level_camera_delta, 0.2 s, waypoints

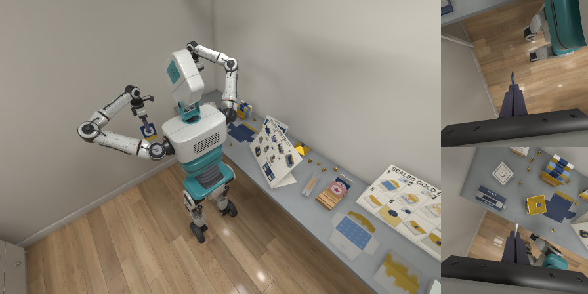R -199 676 1314, 0 100 0, 84 0 -54, 2. L -495 761 910, 0 100 0, 50 0 -87, 2. Base. Camera 1909, -2 72 69, 100 3 0

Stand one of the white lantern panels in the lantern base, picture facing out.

R500500499500500500499 L500500499500500500498 B558500499
